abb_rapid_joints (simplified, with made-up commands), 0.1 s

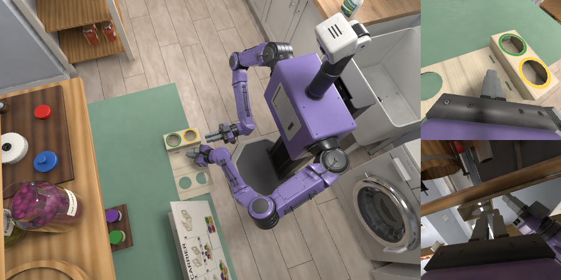R joints 19 41 91 113 -100 97 -95, 408 -103 811, 100 3 -3, -3 99 13, 15. L joints 84 22 59 103 -1 49 82, 522 -43 815, 63 -45 -63, -58 -81 0, 0. Torso joints 753. Base. Camera 574 371 2039, -13 -35 -93, -96 29 3
T_ROB_R: MoveAbsJ [18.9,41.5,91.5,112.6,-99.6,96.6,-94.8], v10, fine, tool0;
T_ROB_R: g_MoveTo 14.9;
T_ROB_L: MoveAbsJ [84.3,22.2,58.8,103.1,-1.0,48.6,81.7], v10, fine, tool0;
T_ROB_L: g_MoveTo 0.0;
Set_torso [752.6];
Set_base [0.0,0.0,0.0];

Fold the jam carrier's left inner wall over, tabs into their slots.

T_ROB_R: MoveAbsJ [22.6,47.9,90.7,121.1,-89.6,90.3,-74.2], v400, fine, tool0;
T_ROB_R: g_MoveTo 6.9;
T_ROB_L: MoveAbsJ [83.2,30.7,58.9,115.7,-13.2,58.9,86.7], v600, fine, tool0;
T_ROB_L: g_MoveTo 11.0;
